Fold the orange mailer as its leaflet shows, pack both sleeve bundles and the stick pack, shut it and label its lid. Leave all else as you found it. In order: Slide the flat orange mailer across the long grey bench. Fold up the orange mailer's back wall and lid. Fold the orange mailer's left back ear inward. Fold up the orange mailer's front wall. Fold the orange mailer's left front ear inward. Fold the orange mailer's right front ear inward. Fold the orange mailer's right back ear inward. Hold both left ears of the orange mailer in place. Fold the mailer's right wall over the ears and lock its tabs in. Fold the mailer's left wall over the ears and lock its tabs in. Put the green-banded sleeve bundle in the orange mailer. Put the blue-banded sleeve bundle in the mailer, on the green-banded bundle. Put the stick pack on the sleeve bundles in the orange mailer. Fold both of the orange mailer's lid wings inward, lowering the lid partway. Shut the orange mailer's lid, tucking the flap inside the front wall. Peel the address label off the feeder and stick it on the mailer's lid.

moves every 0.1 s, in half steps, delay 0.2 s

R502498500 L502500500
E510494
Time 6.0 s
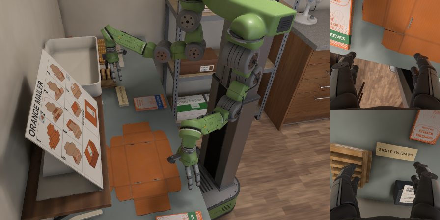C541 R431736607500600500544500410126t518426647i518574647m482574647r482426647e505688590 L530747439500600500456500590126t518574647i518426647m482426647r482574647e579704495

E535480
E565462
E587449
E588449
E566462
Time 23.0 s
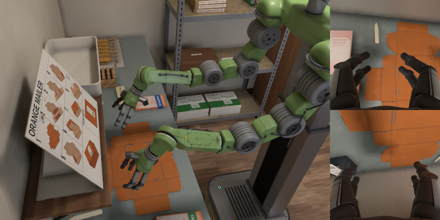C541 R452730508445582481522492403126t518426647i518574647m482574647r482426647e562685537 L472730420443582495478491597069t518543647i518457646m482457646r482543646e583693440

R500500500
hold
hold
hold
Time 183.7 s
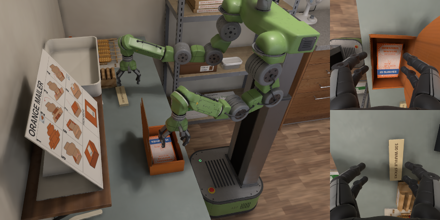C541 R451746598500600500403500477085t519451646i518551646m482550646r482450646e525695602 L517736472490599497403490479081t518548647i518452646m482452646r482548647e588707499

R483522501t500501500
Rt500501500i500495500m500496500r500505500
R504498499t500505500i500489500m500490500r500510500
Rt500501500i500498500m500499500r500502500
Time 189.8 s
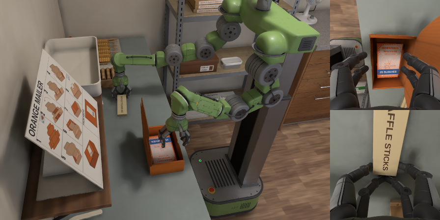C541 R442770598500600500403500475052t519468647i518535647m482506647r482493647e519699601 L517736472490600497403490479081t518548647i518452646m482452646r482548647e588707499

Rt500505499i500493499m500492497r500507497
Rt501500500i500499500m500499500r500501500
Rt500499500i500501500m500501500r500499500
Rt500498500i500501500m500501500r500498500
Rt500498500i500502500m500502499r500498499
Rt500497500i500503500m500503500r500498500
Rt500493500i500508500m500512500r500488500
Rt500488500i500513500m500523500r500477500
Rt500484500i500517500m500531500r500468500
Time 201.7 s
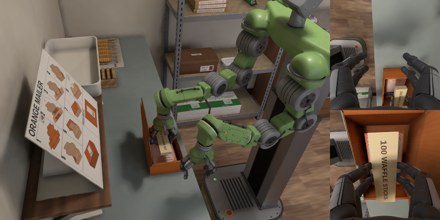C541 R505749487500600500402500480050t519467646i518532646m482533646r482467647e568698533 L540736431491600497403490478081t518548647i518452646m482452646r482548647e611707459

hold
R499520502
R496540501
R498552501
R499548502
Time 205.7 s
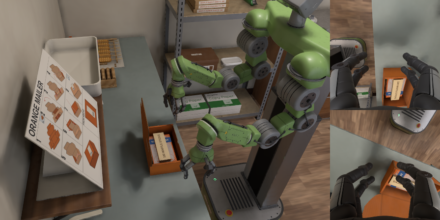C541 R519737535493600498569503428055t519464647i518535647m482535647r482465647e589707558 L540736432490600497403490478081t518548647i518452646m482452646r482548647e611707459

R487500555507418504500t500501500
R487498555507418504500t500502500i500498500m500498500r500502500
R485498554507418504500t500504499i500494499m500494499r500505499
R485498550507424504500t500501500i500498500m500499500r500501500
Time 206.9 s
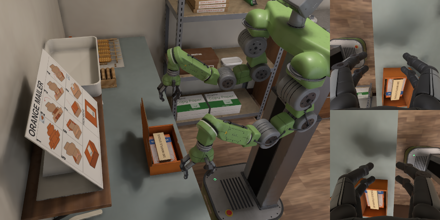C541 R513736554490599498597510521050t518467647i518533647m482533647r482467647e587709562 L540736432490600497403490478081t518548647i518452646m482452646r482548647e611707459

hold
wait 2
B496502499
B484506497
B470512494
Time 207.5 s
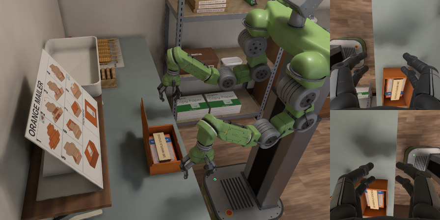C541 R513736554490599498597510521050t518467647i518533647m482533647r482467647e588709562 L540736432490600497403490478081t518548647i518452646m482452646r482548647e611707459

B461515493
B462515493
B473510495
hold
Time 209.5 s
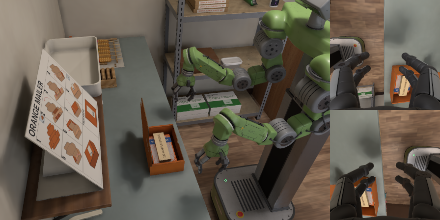C541 R531736554490599498598510519050t518467647i518533647m482533647r482467647e606709560 L553730436488599497403487480070t518544647i518458646m482458646r482542647e625703458

L478472521499500504500t500495500i500505500m500505500r500495500
L476472520501500504500t500495500i500505500m500505500r500495500
R499494496t500503500i500497500m500497500r500503500 L473474522501502504500t500495500i500505500m500505500r500495500
R485474473499500504500t500503499i500495499m500496499r500504499 L467474520498502506500t500495500i500505500m500505500r500495500
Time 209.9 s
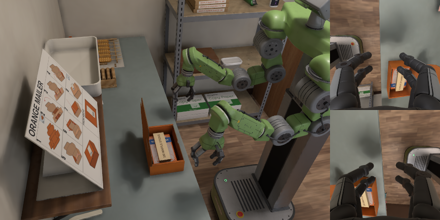C541 R531736554490599498598510519050t518467647i518533647m482533647r482467647e606709560 L547725441485599497403485480059t518538647i518463646m482463647r482537647e622700459

R467450449498500508500t500507498i500490498m500490498r500510498 L464474519498500506500t500495500i500505500m500505500r500495500
R450438434499500510500t500504500i500496500m500496500r500504500 L458476517t500495500i500505500m500505500r500495500
R442436432499500510500t500502500i500497500m500497500r500503500 L453476518501500504500t500495500i500505500m500505500r500495500
R434440433497500510500t500505500i500493499m500493499r500507499 L443476517500500506500t500495500i500505500m500505500r500495500e448488500
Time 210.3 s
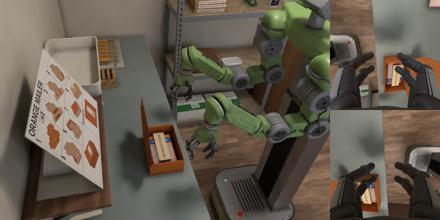C541 R526730547487599497597513519039t518472646i518527646m482527645r482473645e600704558 L540720444482598496404482481048t518533647i518468647m482468647r482532647e616697459

R425444435497498510500t500503501i500497501m500497501r500503501e432450468 L435476517t500495500i500505500m500505500r500495500e435492500
R415450439498498508500t500504501i500498501m500497501r500502501e430444468 L418476516499500504500t500495500i500505500m500505500r500495500e427476500
R408458443498500508500t500502500i500496500m500497500r500503500e426442467 L404478515499500504500t500498499i500503499m500503499r500497499e425460502
R403472446498500508500t500502500i500499500m500499500r500501500e418456466 L395484510498500506500t500494498i500508498m500508498r500491498e417462499
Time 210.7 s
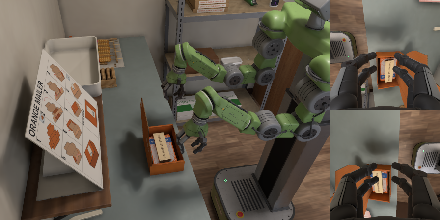C541 R511718533481598497596519519030t518476646i518522646m482523646r482477646e586693551 L527716448480598496404480480036t518527647i518474647m482474647r482526647e603693459

R398482448e414462465 L391490504t500499500i500501500m500501500r500499500e409466497
R393492459e414460472 L390496494t500496499i500506499m500506499r500494499e410462493
R396500473499500502500 L394502485499500502500t500501501i500499501m500499501r500502501
R427528486501500490500 L430528484503500490500t500499500i500502500m500503500r500497500
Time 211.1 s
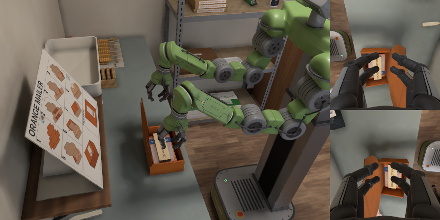C541 R491713522479598496596521519027t518478647i518521646m482522646r482478646e569683544 L505713449479598496404479481027t518522646i518479646m482479646r482521646e586684459

R466554495505500476500 L467552493505500476500t500495499i500508498m500508498r500492498
R492568500506500473500 L492566498506500473500t500500501i500498501m500498501r500502501
R499566502505500476500 L501564498505500474500t500501501m500496501r500504501
R503544503502500486500 L504546499
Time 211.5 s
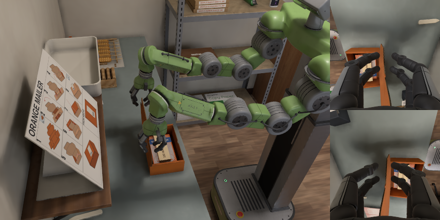C541 R478720519491600498598509520027t518478647i518521647m482522646r482478646e556673541 L492720447491600498402491480020t518520645i518483645m482484645r482516645e573674457

L504516499501500496500
R506500502500500500500
R506496502t500503500i500497500m500498500r500502500 Lt500497500i500503500m500503500r500497500
Rt500505500i500495500m500496500r500504500 Lt500495500i500505500m500505500r500495500
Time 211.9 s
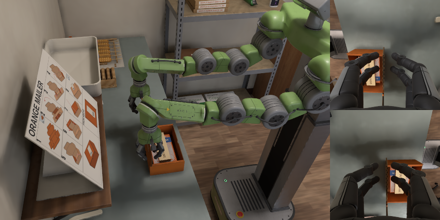C541 R478728519500600500598500520027t518478647i518521647m482522646r482478646e553671541 L492728447500600500402500480027t518522647i518478647m482478646r482521647e570671456

Rt500505500 Lt500495500i500505500
Rt500505500i500495500m500496500r500504500 Lt500495500i500505500m500505500r500495500
Rt500505500i500495500m500496500r500504500 Lt500495500i500505500m500505500r500495500
Rt500505500i500495500m500496500r500504500 Lt500495500i500505500m500505500r500495500
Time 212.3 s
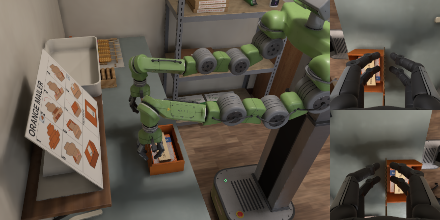C541 R478728519500600500598500520018t518483647i518517647m482519646r482482646e553671540 L492728447500600500402500480018t518517647i518483647m482483646r482517647e570672456

Rt500505500i500495500m500496500r500504500 Lt500495500i500506500m500505500r500495500
Rt500505500i500495500m500496500r500504500 Lt500495500i500506500m500505500r500495500
Rt500505500i500495500m500496500r500504500 Lt500495500i500506500m500505500r500495500
Rt500505500i500494500m500496500r500504500 Lt500495500i500506500m500505500r500495500
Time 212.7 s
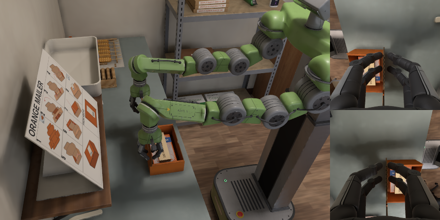C541 R478728519500600500598500520007t518489647i518512647m482514646r482486646e553671540 L492728447500600500402500480006t518511647i518488647m482488647r482512647e570672456

Rt500504500i500494500m500496500r500504500 Lt500495500i500501500m500505500r500495500
Rt500500499i500500499m500496500r500504500 Lt500497499i500505498m500503499r500497499
Rt500500499i500500499m500496500r500504500 Lt500494496i500511494m500509495r500491495
Rm500500501r500504500 Lt500490494i500518491m500515492r500485492
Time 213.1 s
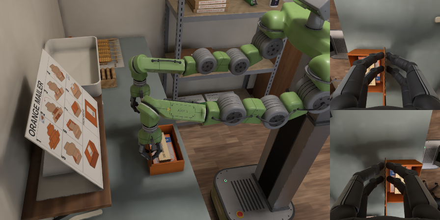C541 R478728519500600500598500520000t519493647i518509648m482510646r482490646e553671540 L492728447500600500402500480000t518507648i518491648m482491647r482508647e570672456

Rt500504499i500494498m500497499r500502499 Lt500489494i500519491m500516492r500484492
Rt500508497i500487495m500490495r500508496 Li500517492
Rt500512495i500482492m500484492r500513493
R506498502t500512494i500482491m500483491r500515492
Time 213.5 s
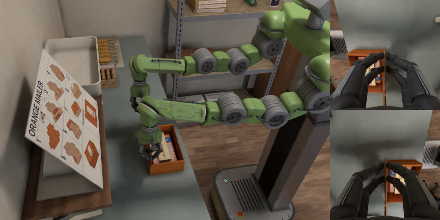C541 R478728519500600500598500520000t519493647i518508647m482508646r482493646e553671541 L492728447500600500402500480000t518507646i518493647m482493646r482507646e570672456

Ri500483492m500484492r500514493
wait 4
R508496502 L510496503
R510494503 L510494501
hold
hold
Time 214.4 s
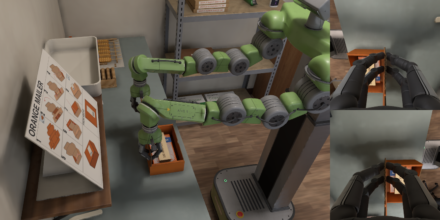C541 R478728519500600500598500520000t519494646i518508647m482508646r482494646e553671541 L493728447500600500402500480000t518507646i518493647m482493646r482507646e570672456

hold
R506498502500504500500 L506498502500498500500
R512498503499518502500 L512498503499482502500
R518498503499534502500 L519498505499466502500
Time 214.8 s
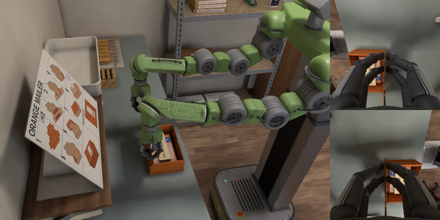C541 R478728520500600500598500519000t518494646i518508647m482508646r482494646e553671541 L493728447500600500402500480000t518507646i518493646m482493646r482507646e570672456

R524498503499544504500 L523498507501456504500
R524498503499546504500e520524504 L523498507501456504500
R525500501497546503500e520532504 L523500508501454504500
R523500498496544505500e516530502 L520500510501454504500
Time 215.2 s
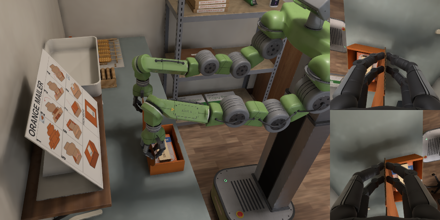C541 R482728520497600500600503492000t518493647i518507646m482508646r482494646e558675541 L496728448497600500411497454000t518507646i518494646m482492646r482506646e575675457

R521500498496544505500 L520500512500454506500
R522500496496546505500 L521500512502456507500e519522507
R524500496495546505500 L521500514502456507500
R524500494494544507500 L519500514502456507500
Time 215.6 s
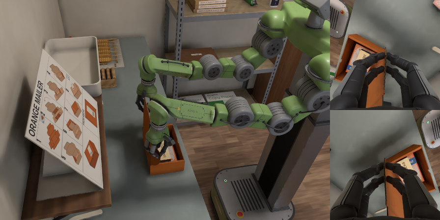C541 R486728519493600499590506457000t518493647i518507646m482508646r482494645e563681542 L500728450493600499433494426000t518507646i518494646m482492646r482506646e580679458

R523502494494544507500 L518502516504456509500
R523502494494544507500 L518502516504456509500
R523502492492544508500 L518502518506456510500
R523502492491544510500 L518504518505456512500
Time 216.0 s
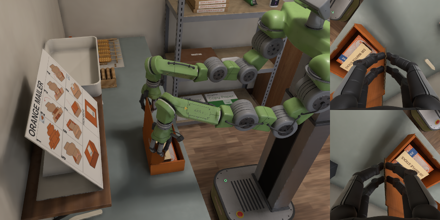C541 R489729518488599498575508435000t518493647i518507646m482508646r482494646e569684543 L503729452488599497456492411000t518507646i518494646m482493646r482506646e586683460

R523506492488544511500 L518506518504456514500
R524506490488544511500 L518506518504456514500
R522506489488542511500 L518506518506458516500
R521508491486540513500 L517508519507460519500i500515493r500486493
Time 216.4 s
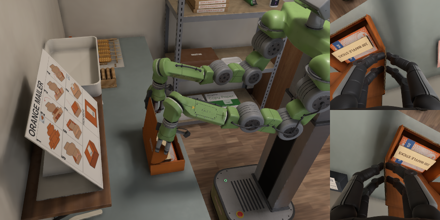C541 R493730517480598496551507414000t518493646i518507646m482508646r482494646e576689544 L506730455481598496486493401000t518507646i518494646m482493646r482506646e593687462

R525510493485538517500i500485493 L520512518509462521500
R527514493483536522500 L522514519507464525500
R531520494484530529500 L526522518505470533500
R534526499482522534500 L531528515502478538500
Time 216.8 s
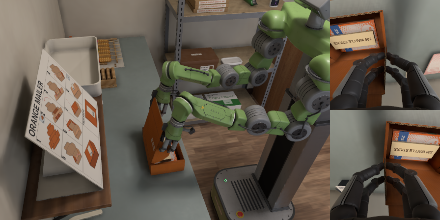C541 R497732515468595494525502403000t519493646i518507646m482508646r482494646e586697545 L509732459468595494514498401000t518507646i518494646m482493646r482507646e603694464

R535532502485514539500 L532534511498488543500
R534536503488508544500 L531538509496494545500
R530540504489502545500 L531542509493498546500
R527542506491500545500 L527544506491500545500
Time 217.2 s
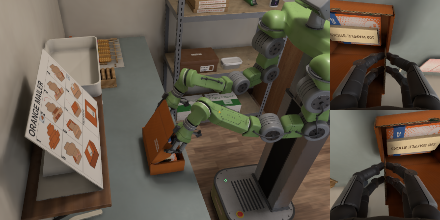C541 R504739515441580489514496401000t518494646i518507646m482507646r482493646e605711551 L515738461441580488525504403000t518507646i518494646m482493646r482507646e623708466

R523544507493498546500 L524546503488502544500
R519542505494498544500 L520546504488502542500
R512528503496498530500 L514532502492502529500
hold
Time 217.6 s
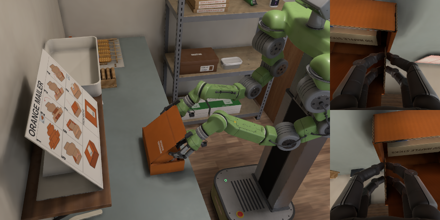C541 R507746516422561485516495401000t519493646i518507646m482508646r482494646e624722560 L518745462422561484524505403000t518507646i518494646m482493646r482507646e643719466

R501500498
hold
Lt500491496i500511495m500512494r500489495
Lt500497499i500504499m500504499r500496499
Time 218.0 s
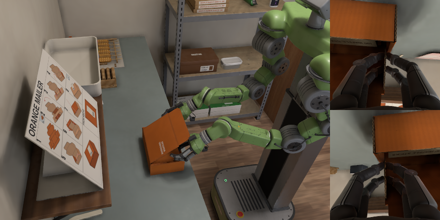C541 R508747516419556484516496401000t519494646i518507646m482507646r482494646e626724561 L519747462419556484523505403000t518507646i518493647m482493646r482507646e646721466

Lt500501500i500499500m500499500r500501500
Lt500501500i500499500m500499500r500501500
Lt500502500i500498500m500498500r500502500
Lt500502500i500497500m500498500r500502500
Lt500505500i500493500m500494500r500506500
Lt500511499i500489500m500490500r500510500
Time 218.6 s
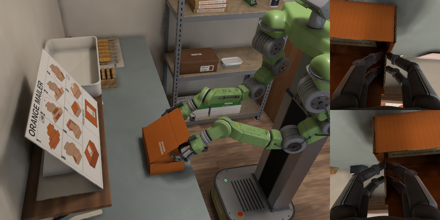C541 R508747516419556484516495401000t519494646i518507646m482507646r482494646e626724561 L519747462419556484523505403003t518510647i518492647m482491647r482509647e646721466

Lt500511499
Lt500506500
Lt500501500m500497500r500503500
Lt500498500
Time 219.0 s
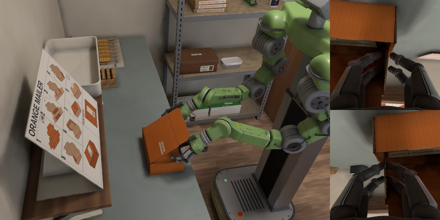C541 R508747516419556484516496401000t519494646i518507646m482508646r482494646e626724561 L519747462419556484523505403025t518522646i518481647m482481647r482519647e646721466

L508494502
L538474506496502501500
L569454507492504498500
L572458481485500487500
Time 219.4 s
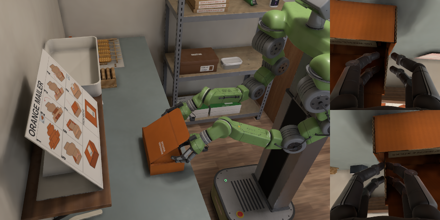C541 R508747516419556484516496401000t519494646i518507646m482508646r482494646e626724561 L521745462419556484522504403024t518520646i518480647m482480647r482520647e649720465

L554476449477496477500
L531494426470492467500
L515500423469494462500t500502500i500497500m500498500r500503500
L491484443479504465500
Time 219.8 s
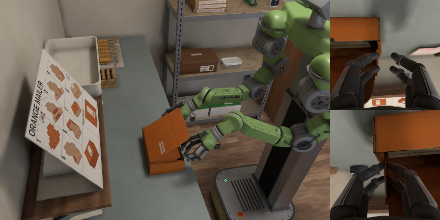C541 R508747516419556484517496401000t519494646i518507646m482508646r482494646e626724561 L533740454427564474523487404024t518520646i518480647m482480647r482520647e653717465

L472466465492512471500t500503500m500497500e423486501
L466454480504516480500t500504500i500496500m500496500r500503500e426488496
L472454488510516488500t500503500i500498500m500497500e441490494
L475454493512516495500t500505500i500495500m500495500r500505500e455484491
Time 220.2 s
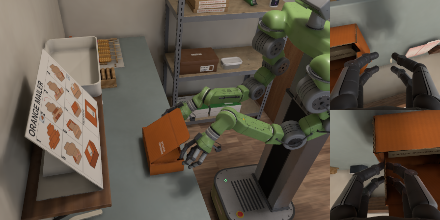C541 R508747516419556484516496401000t518494646i518507646m482508646r482494646e626724561 L529736445440575473513475404030t518523646i518477647m482477647r482523647e640714465

L477458493511516497500t500502500i500497500m500497500r500503500e457486490
L476464495513516497500t500505500i500494500m500494500r500506500e458484488
L476468495514516496500t500502500i500497500m500497500r500503500e456486486
L476476495516516494500t500506500i500494500m500494500r500506500e455482481
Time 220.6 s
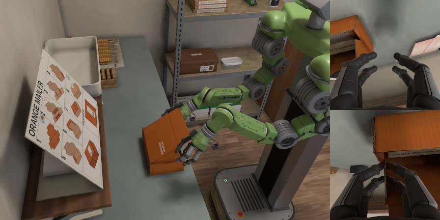C541 R508747516419556484517496401000t518494646i518507646m482508646r482494646e626724561 L524727444440579486501483401039t518528646i518473647m482473647r482527647e631711463

L474484497518518495500t500502500i500498500m500498500r500502500e454482479
L468492501521522493500t500506500i500494500m500494500r500506500
L464496509523524494500t500502500i500498500m500498500r500502500
Ri500486494m500484492 L460500518527524493500t500507500i500493500m500493500r500507500
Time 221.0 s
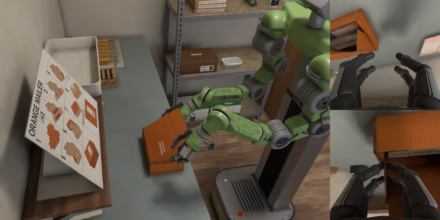C541 R508747516419556484517496401000t518494646i518507646m482508646r482494646e627724561 L518724444443582504487496401048t518532646i518468647m482468647r482532647e621707459

L456502525529524494500t500502500i500498500m500498500r500503500
L451506532533526493500t500507500i500493500m500493500r500507500
L450508538535528493500t500502500i500497500m500498500r500502500
L451512542537526496500t500507500i500493500m500493500r500507500
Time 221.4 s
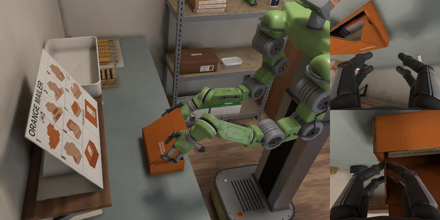C541 R508747516419556484516496401000t518494646i518507647m482508646r482494646e627724561 L509725450450581530470517406058t518537646i518463647m482463647r482537647e609701453

L450516546537524496500t500502500i500497500m500497500r500503500
L450520550538524496500t500506500i500493500m500493500r500507500
L450522552540524499500t500502500i500497500m500497500r500503500
L450528552540522499500t500506500i500494500m500494500r500506500
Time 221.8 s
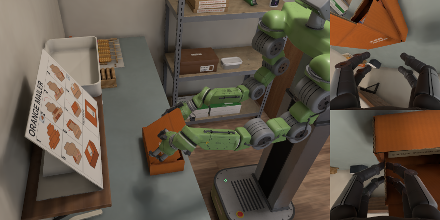C541 R508747516419556484516496401000t519494646i518507647m482508646r482494646e627724561 L499728460462571559455541421069t518543647i518458647m482458647r482542647e595695447

Re498498499 L452532551537520500500e422480480
L469536543525512501500
L485542537
L498546531
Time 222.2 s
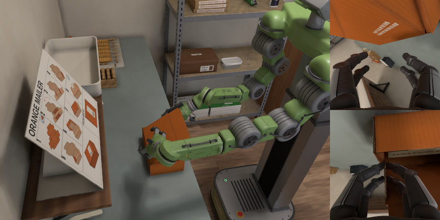C541 R508747516419556484516496401000t518494646i518507647m482508646r482494646e627723561 L490733470472554579446559440080t518548647i518452647m482452647r482548647e581690444

L503550526
L509552519
L509548513
L509530507
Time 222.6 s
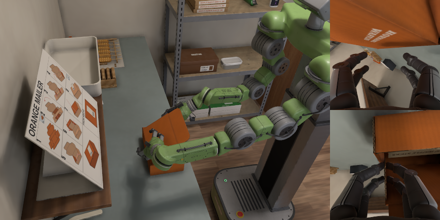C541 R508747516419556484517496401000t519494646i518507647m482508646r482494646e627723561 L489743475472554579446559441081t518549647i518452647m482452647r482548647e580695446

L505512504499500502500
hold
hold
Rt500509496i500489496m500487494r500511495 L504502501498500499500i500500499
